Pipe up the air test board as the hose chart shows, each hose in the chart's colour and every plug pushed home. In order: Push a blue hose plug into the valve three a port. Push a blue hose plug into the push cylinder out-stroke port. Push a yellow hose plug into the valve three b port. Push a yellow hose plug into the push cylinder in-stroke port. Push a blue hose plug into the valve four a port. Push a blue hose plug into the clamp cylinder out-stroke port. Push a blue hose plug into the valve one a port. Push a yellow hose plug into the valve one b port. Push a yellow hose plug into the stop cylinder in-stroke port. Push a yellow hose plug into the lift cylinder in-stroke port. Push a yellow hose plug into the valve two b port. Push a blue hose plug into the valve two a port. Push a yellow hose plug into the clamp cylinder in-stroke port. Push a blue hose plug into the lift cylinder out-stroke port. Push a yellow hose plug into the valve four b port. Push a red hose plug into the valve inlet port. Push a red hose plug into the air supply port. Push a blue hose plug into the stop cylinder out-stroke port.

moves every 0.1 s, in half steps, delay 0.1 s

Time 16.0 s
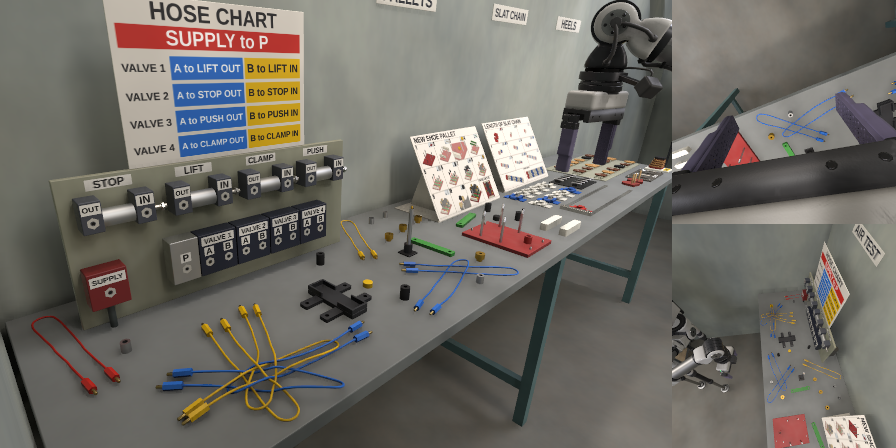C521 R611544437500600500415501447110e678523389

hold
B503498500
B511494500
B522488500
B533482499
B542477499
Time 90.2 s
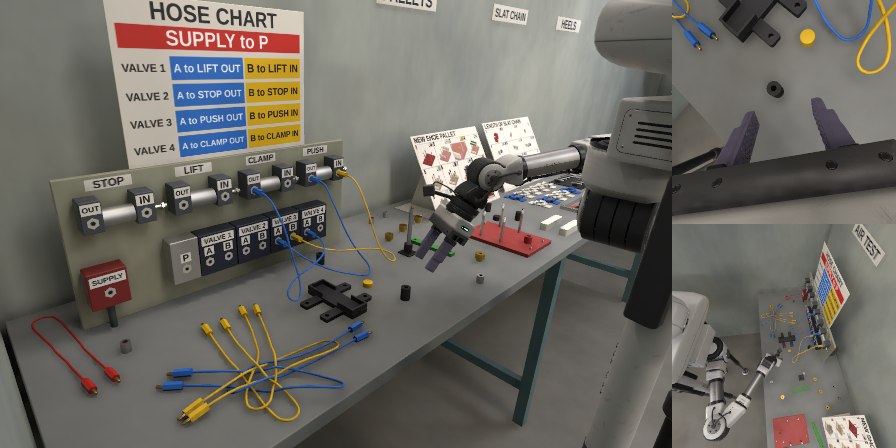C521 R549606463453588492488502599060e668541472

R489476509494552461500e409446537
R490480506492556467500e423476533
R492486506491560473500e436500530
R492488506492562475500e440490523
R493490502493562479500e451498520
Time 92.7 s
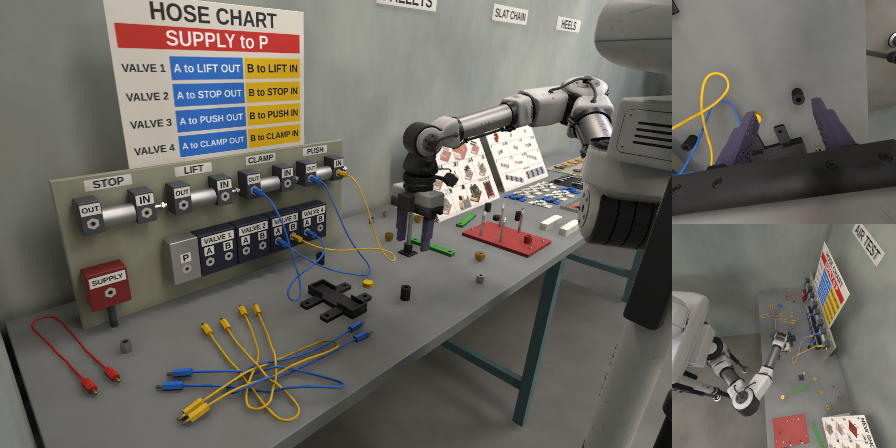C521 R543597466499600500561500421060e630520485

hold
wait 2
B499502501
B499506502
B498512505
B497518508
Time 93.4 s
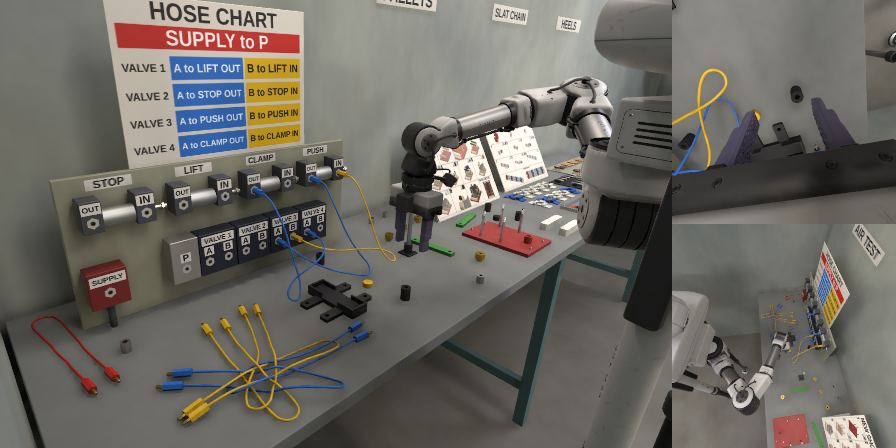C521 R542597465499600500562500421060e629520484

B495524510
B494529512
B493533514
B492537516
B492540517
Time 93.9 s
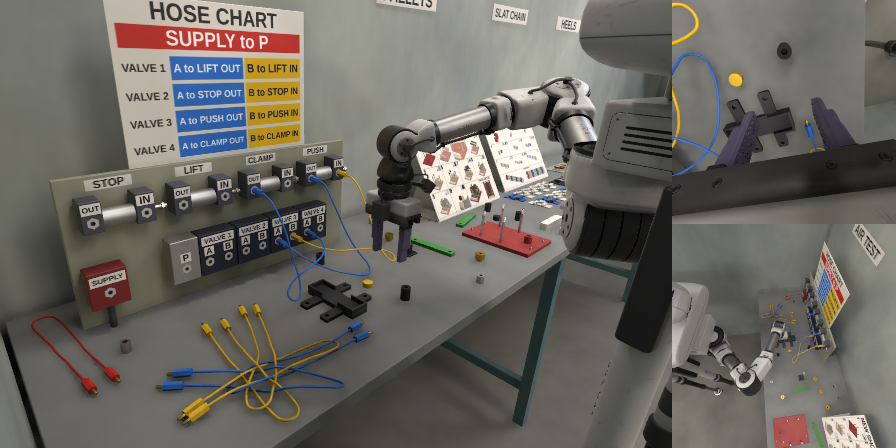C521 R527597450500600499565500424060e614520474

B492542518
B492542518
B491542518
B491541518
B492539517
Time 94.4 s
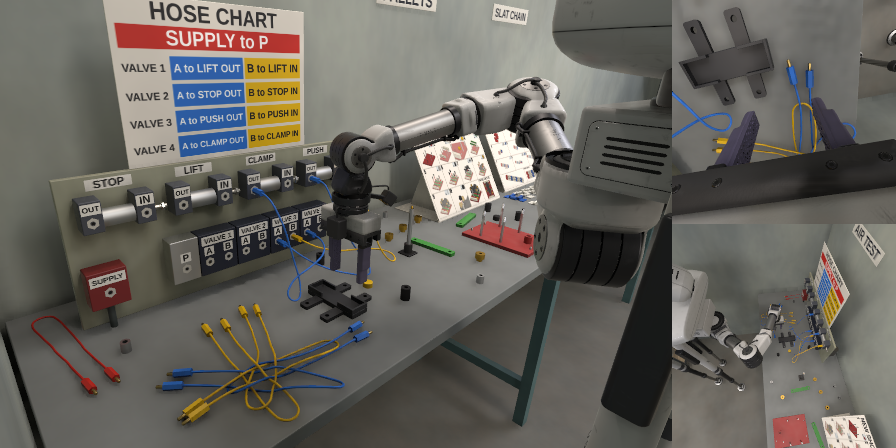C521 R504597427500600500570500429060e591520457

B493536516
B494533514
B494528512
B495523510
B496517508
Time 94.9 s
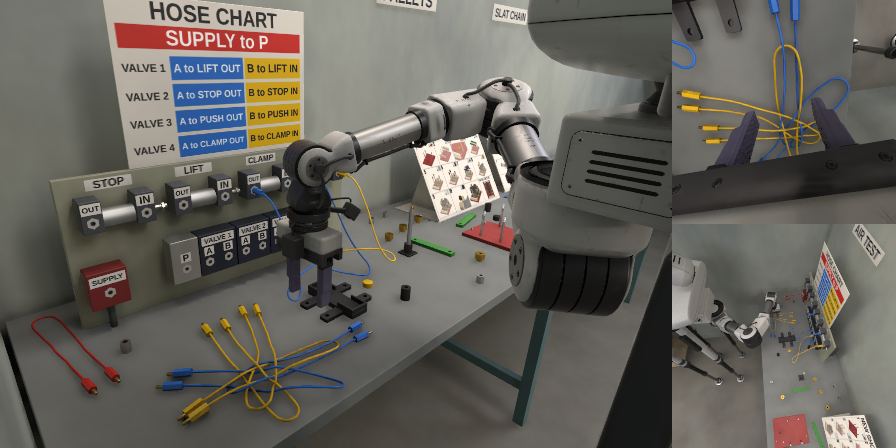C521 R488597407500600500574500432060e571520441

B498511505
hold
hold
hold
hold
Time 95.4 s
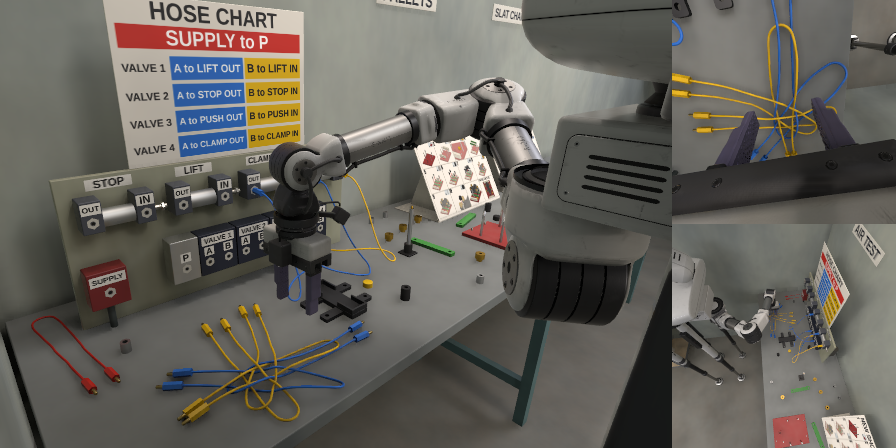C521 R484597402500600500574500433060e566520436

hold
hold
hold
R502514501
R503532503500502500500
R505558504
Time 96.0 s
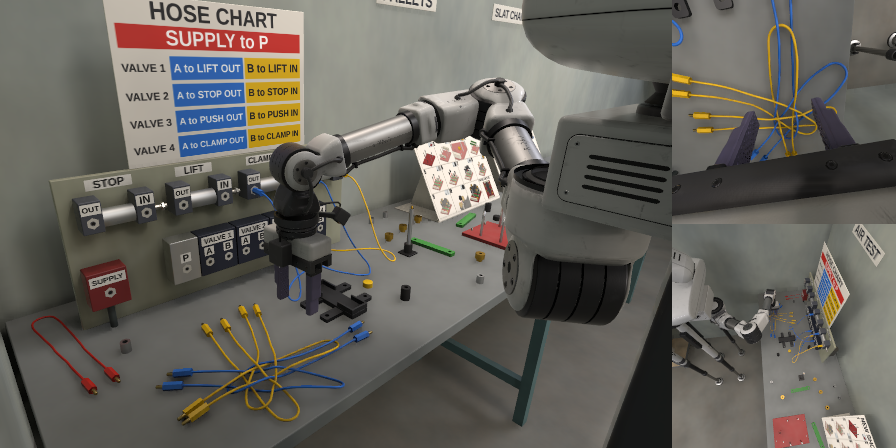C521 R484598402500600500574500433060e566520436

R507576506500504500500
R509582505
R509578505500504500500
R505564504
R501548502
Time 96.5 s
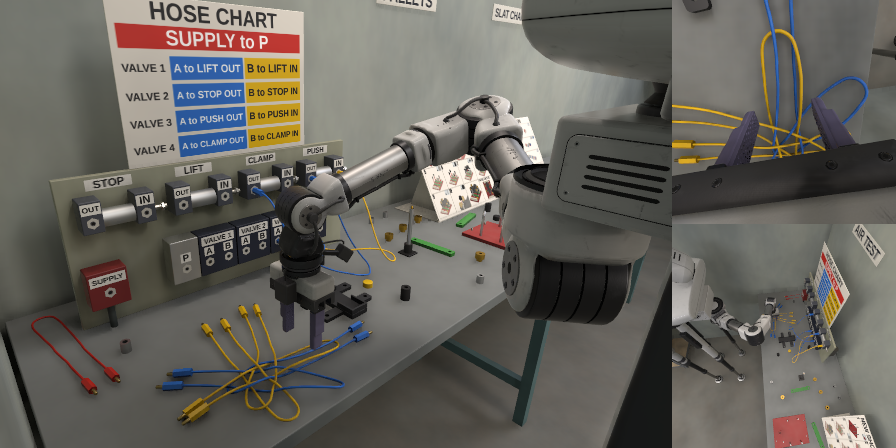C521 R486617404500600499572500431060e564528439

R500536500502500501500
R500530500
R500518500
hold
hold
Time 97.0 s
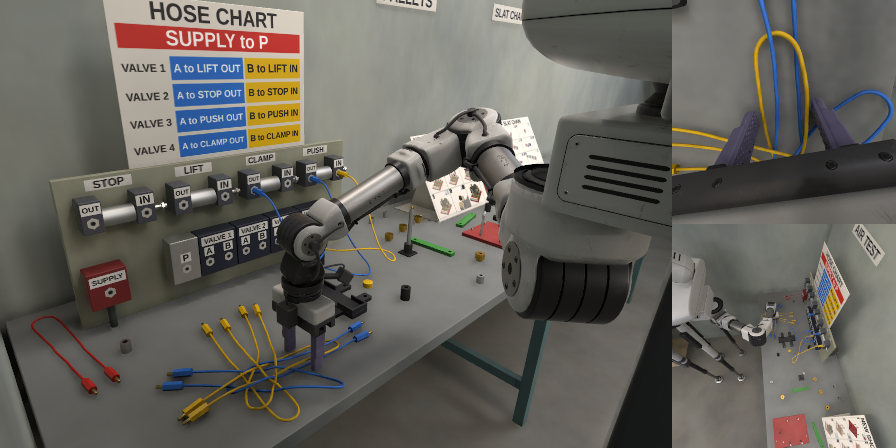C521 R486626404500600500572500431060e562533440

R500498500500500500460
R500500500500500500460
R500500500500500500460
R500500500500500500460
R500500500500500500490
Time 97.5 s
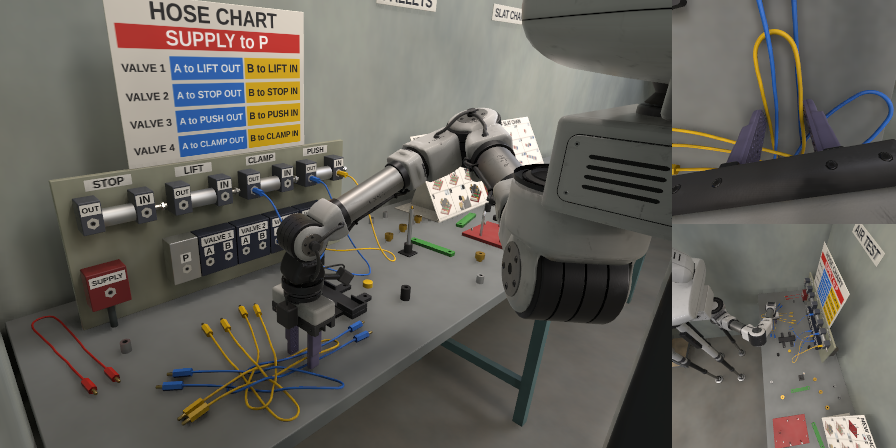C521 R486626404500600500572500431029e562533440

R500500500500500500490
R500500500500500500490
R500500500500500500493
R500500500500500500494
hold
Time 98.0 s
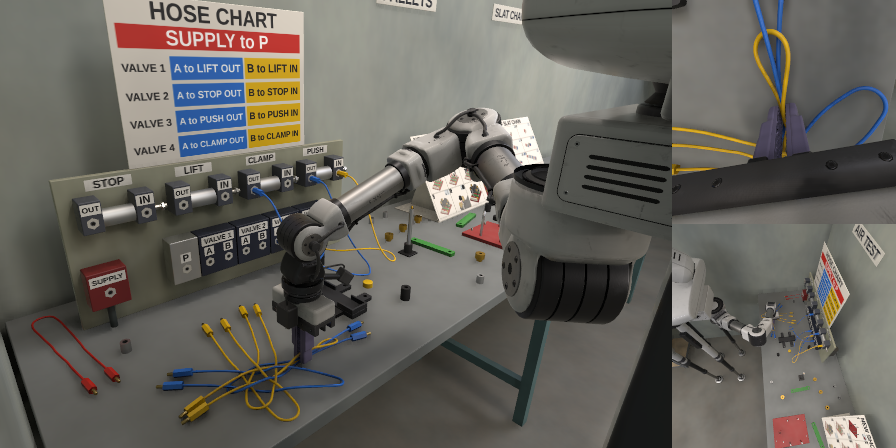C521 R486626404500600500572500431007e562533440

hold
hold
R501500504500492500500
R500498508500482500500
R500496516500466500500
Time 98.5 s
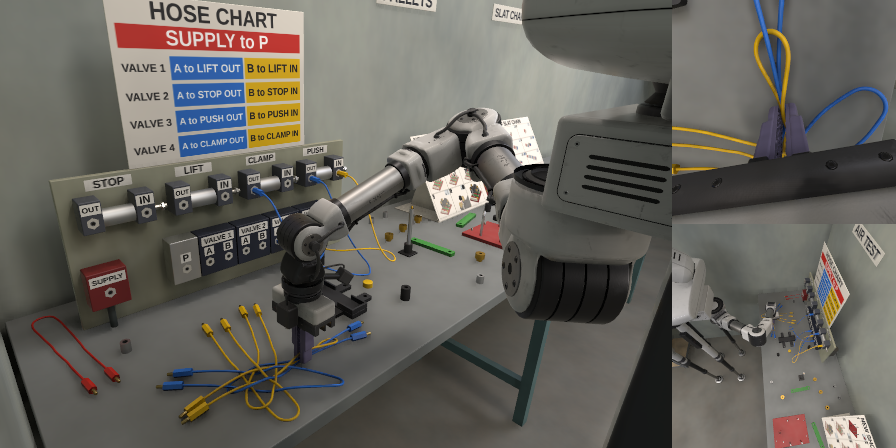C521 R486626404500600500573500432006e562533440

R500496525500452500500
R498496529500442500500
R497498528500438500500
R495500528500436500500
R495500528500436500500
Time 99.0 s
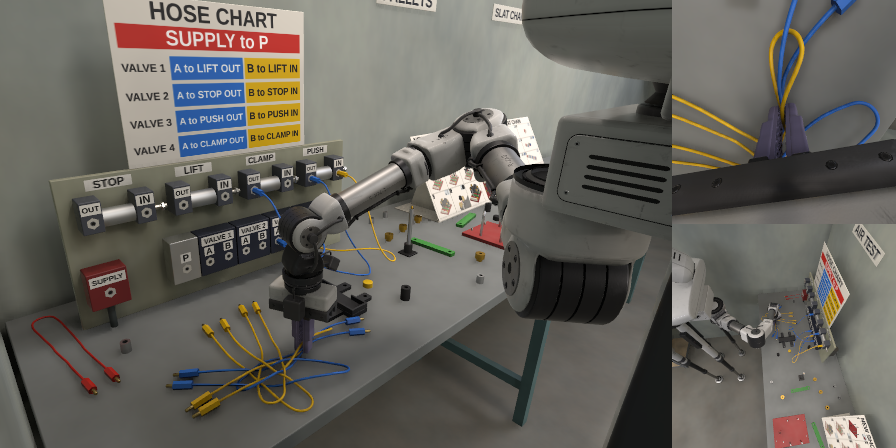C521 R486625410500600500595500469006e564533440

R495500526499434502500
R494500523501434502500
R490500520502434501500
R489500518500436500500
R487500517500436500500
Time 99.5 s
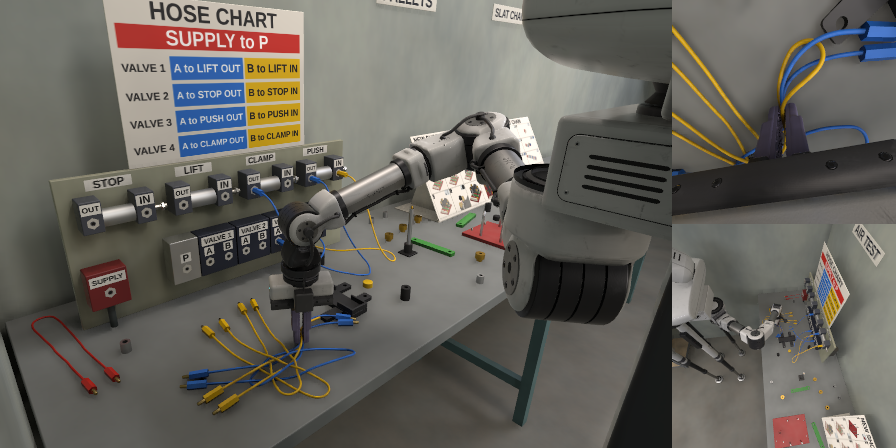C521 R485625416500600500596500528006e565535441

R488500515499434502500
R486500515499434502500
R484500512502436501500
R482500512502436501500
R481500509500434500500
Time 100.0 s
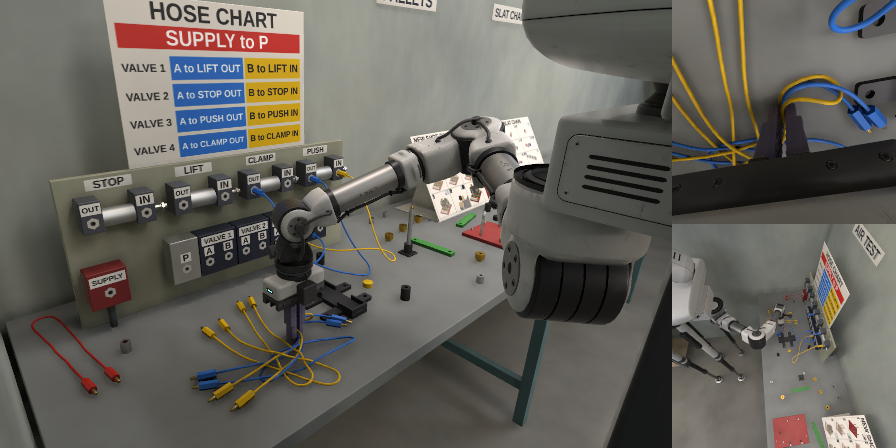C521 R481625421500600500565500576006e564537441

R481500507499434502500
R480500505499434502500
R478500504500436500500
R477500502500436500500
R477500500500438500500
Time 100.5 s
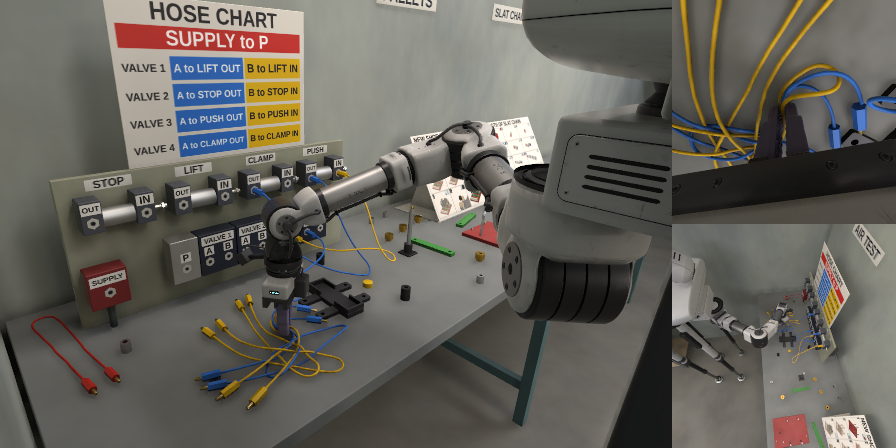C521 R476625422500600500512500599006e560539441

R479500501500444500500
R484500500499458502500
R490500499499474502500
R496500499502486501500
R498500499
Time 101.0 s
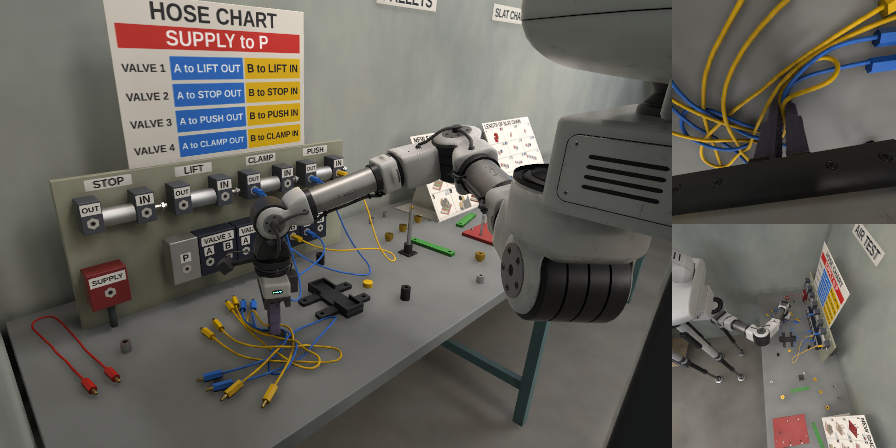C521 R471625422500600499470500595006e556541442

R500500500500498500490
hold
hold
hold
hold
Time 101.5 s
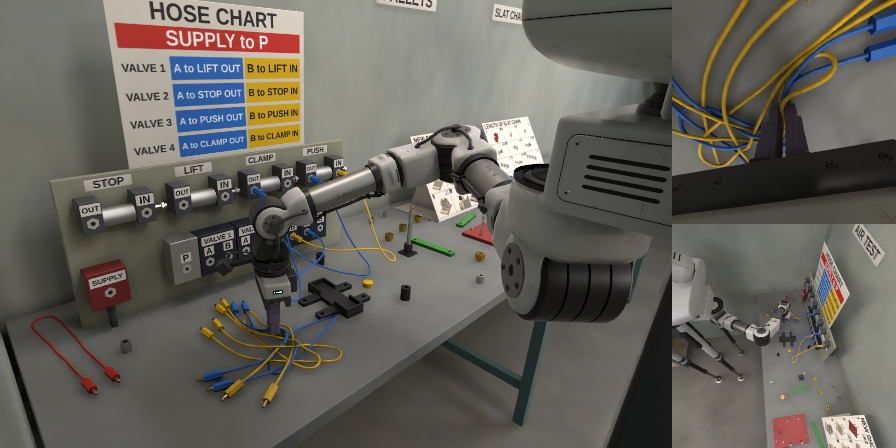C521 R471625422500600500467500595005e555541442

hold
hold
R500500500500500500500
hold
hold
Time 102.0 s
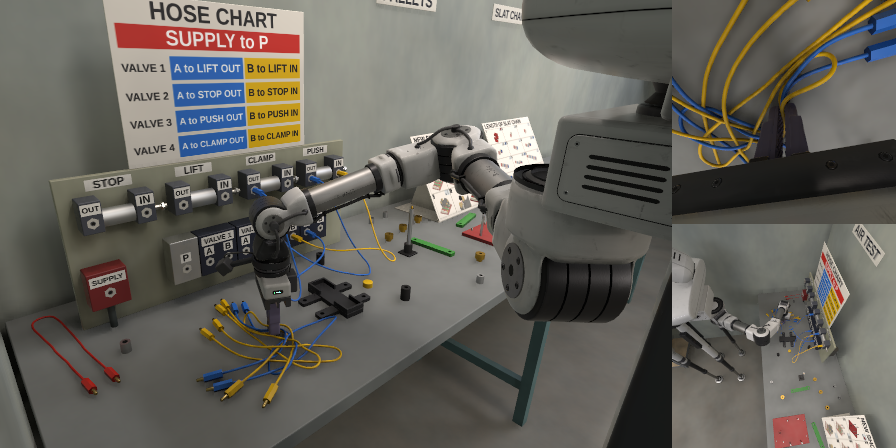C521 R471625422500600500468500595005e555541442

hold
hold
hold
R497500497500492500500
R494500492500482500500
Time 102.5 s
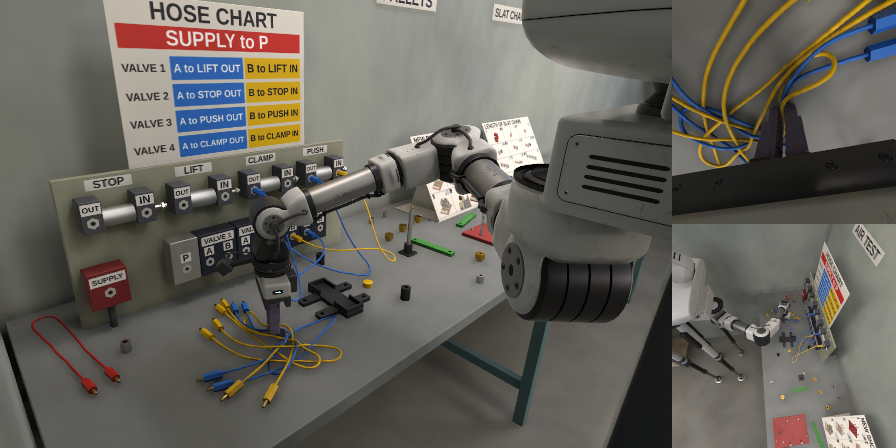C521 R471625422500600500468500595005e555541442

R490500483500464500500
R486500475500450500500
R483500472500440500500
R481500472500436500500
R481500470498436499500
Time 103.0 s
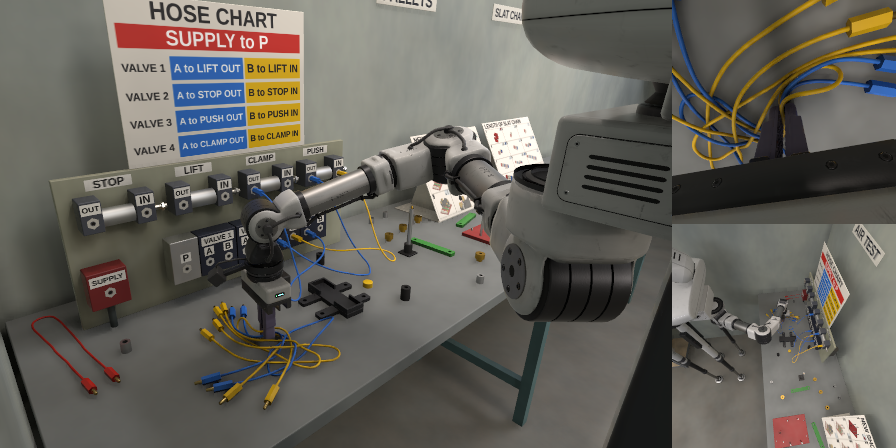C521 R468625418500600501437500578005e551541441

R483500471498436501500
R486500475499434502500
R489500480500434500500
R492500485500434500500
R492500490500436500500
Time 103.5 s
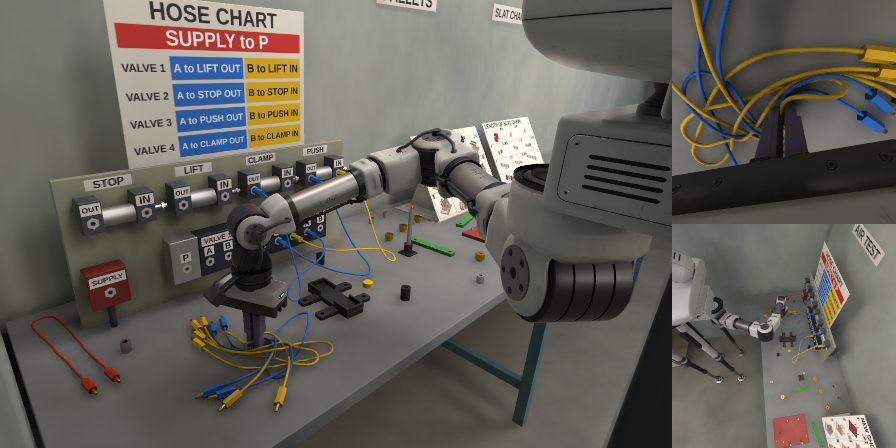C521 R464625411500600500404500530004e546543441

R494500490500436500500
R494500490500436500500
R494500490500438500500
R496500491500444500500
R498500493500458500500
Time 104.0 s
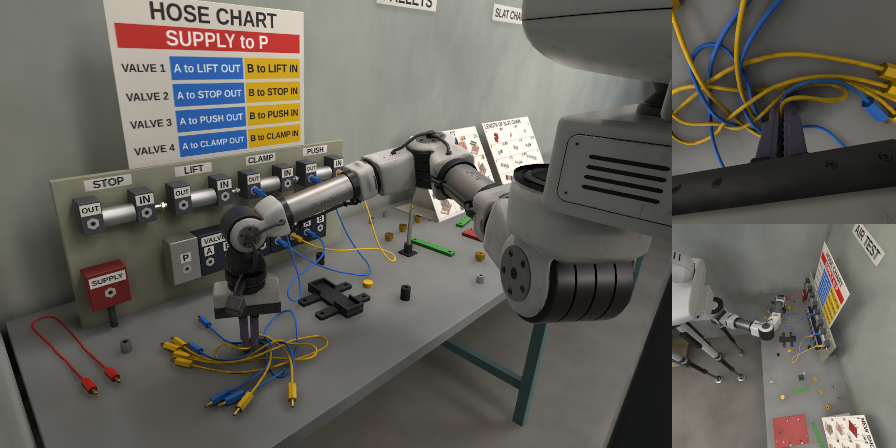C521 R462625408500600500404500472003e543544440

R499500498500472500500
R498500499500486500500
hold
hold
hold
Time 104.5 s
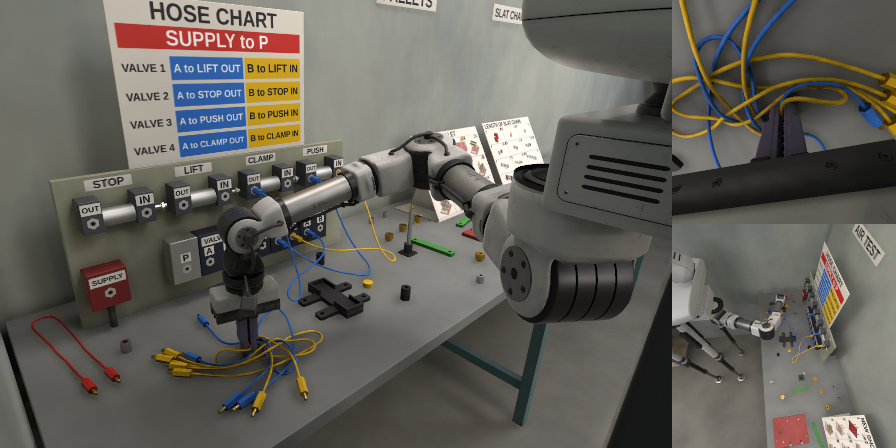C521 R462625407500600500413500451003e543544440

R500500500500508500500
R500500500500518500500
R500500500500532500500
R500500500500546500500
R499500502500556500500
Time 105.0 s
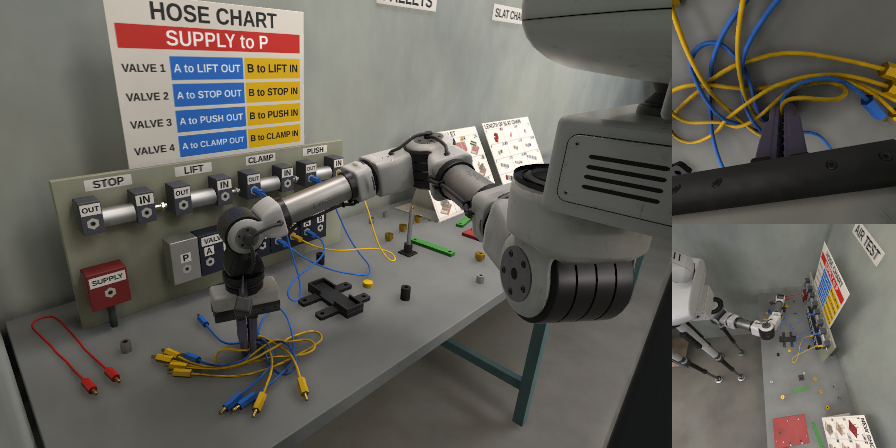C521 R462625408500600500407500463003e543544440

R499500502500562500500
R498500501500562500500
R498500499500562500500
R498500499498562499500
R499500502498562499500e500504500
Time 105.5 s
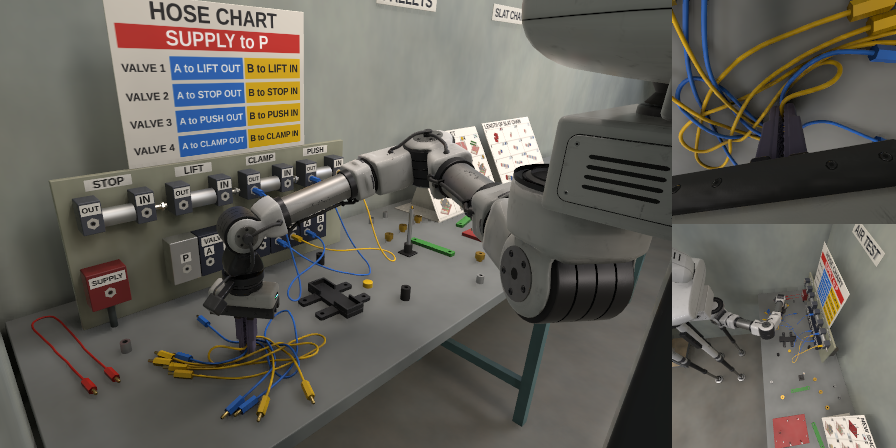C521 R461625408500600500402500522003e542543440

R499500502500560500500
R499500502500554500500
R500500500500540500500
R500500500500526500521
hold
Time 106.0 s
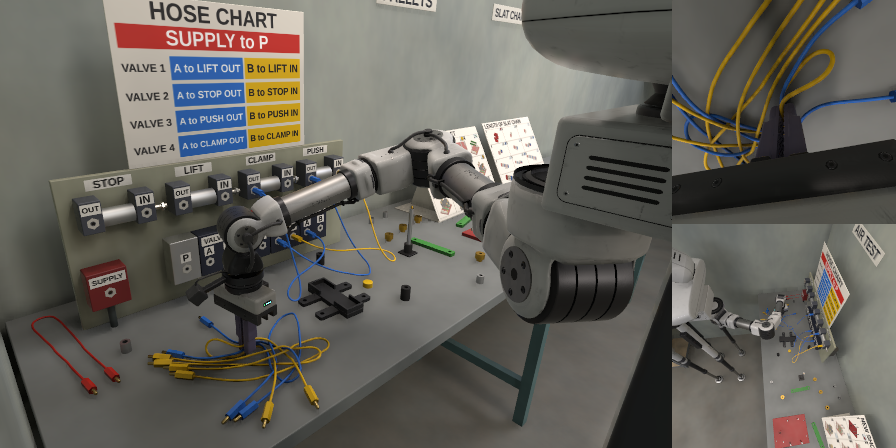C521 R461625408500600500421500561003e542543440

hold
hold
hold
hold
R500498500
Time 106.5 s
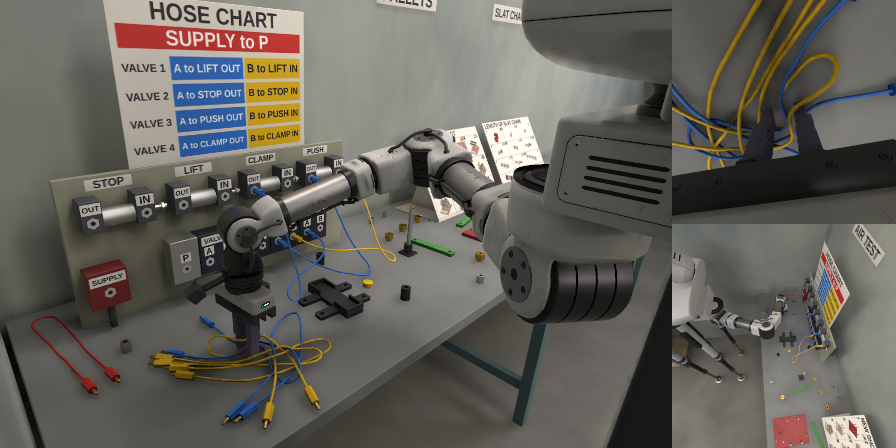C521 R461625408499600500424500565024e542542440

R500484500
R500466500500504500500
R495442503497514503500
R488424505494526507503
R485422508491540510500
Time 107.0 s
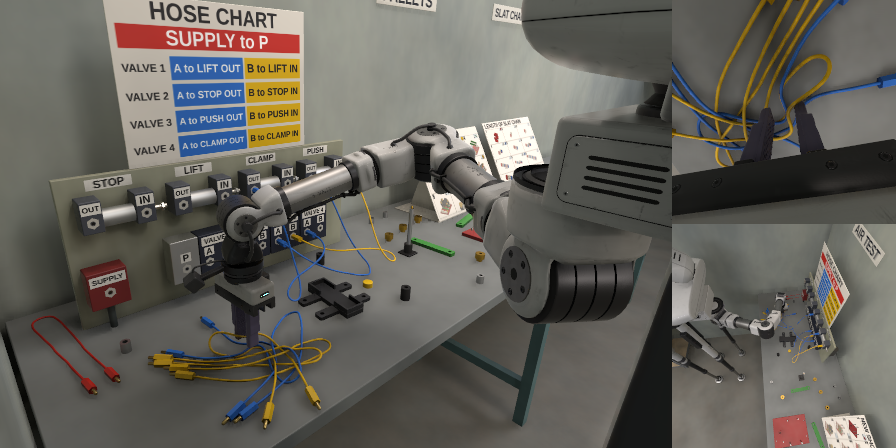C521 R461618408498600499427499568024e544539440

R483430510488546513500
R485450508491538512500
R490468506494526507500
R493486502
R498496501
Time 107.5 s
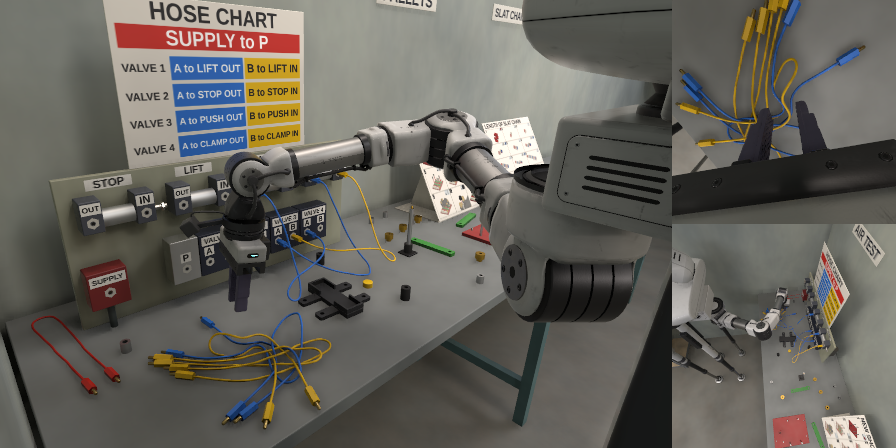C521 R457603410488599494453500588027e550534440

R500500500500500500500
hold
R500500500499502502500
R498504501499506504500
R495506505498512508500
R490510508498526514500
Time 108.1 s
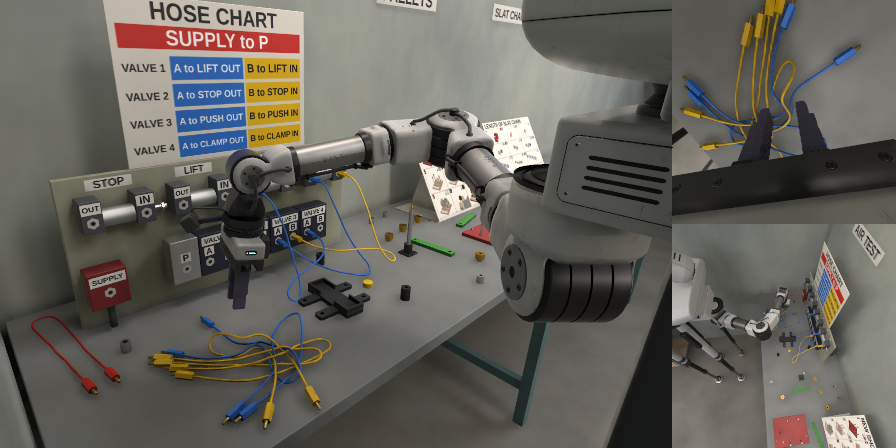C521 R457602411486599493456500590027e551534440

R485514510497538520500e525518507
R480518513496546524500e529520508
R479520515497550528500
R479520517498552529500
R479518517500552529500
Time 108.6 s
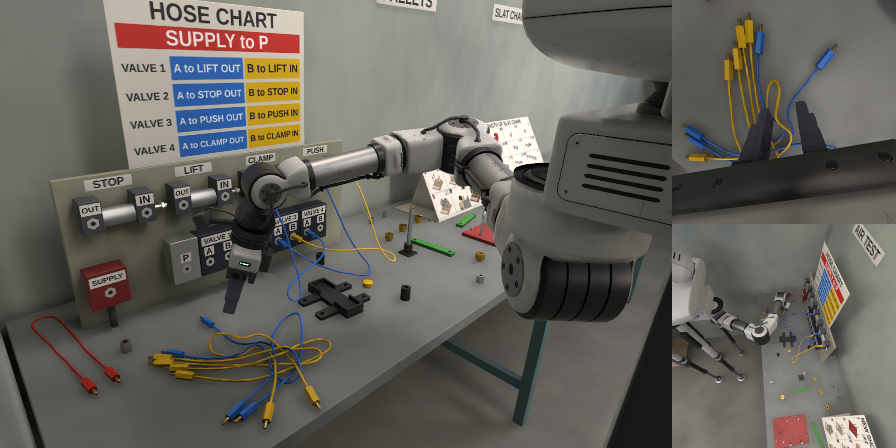C521 R452606414467594499489497599027e557537441

R480520519502552530500
R480518519505552528500
R482518520507554527500
R484518521510554525500
R486516521512550526500
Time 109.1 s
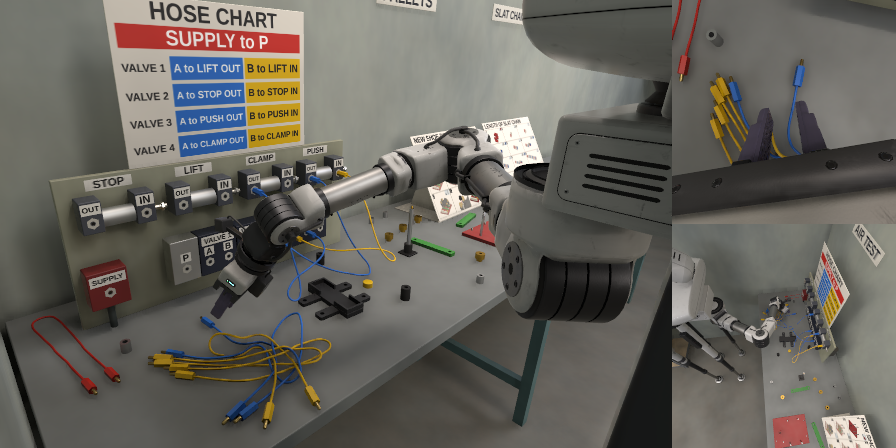C521 R447611419449583523537497593027e558543442

R487514519510544523500
R490510514508532517500
R495506509506520510500
R498502506503510505500
hold
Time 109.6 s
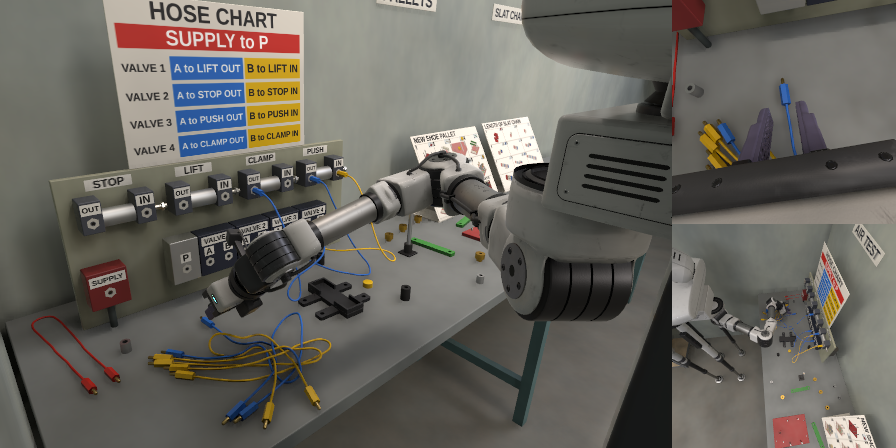C521 R444614423447571547566500575027e551553442

hold
hold
R492512506
R482526514
R473536522501498498500
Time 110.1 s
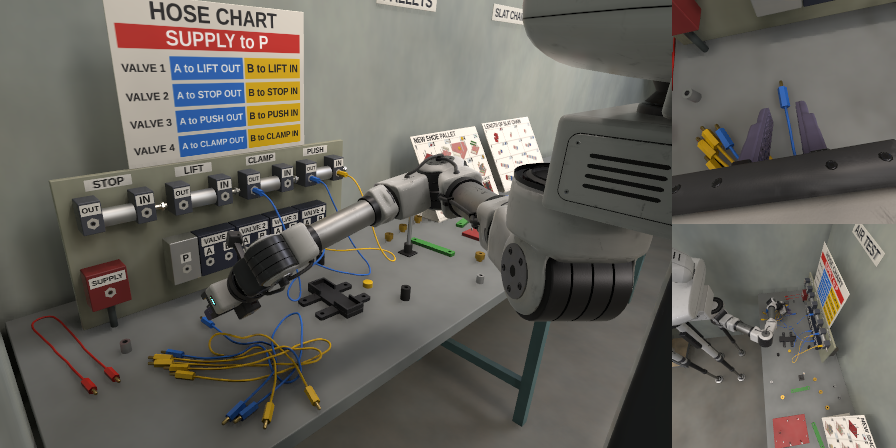C521 R443616424447570548567501574027e550555442

R471540523
R473536522
R479526517502500501500
R489514509
hold
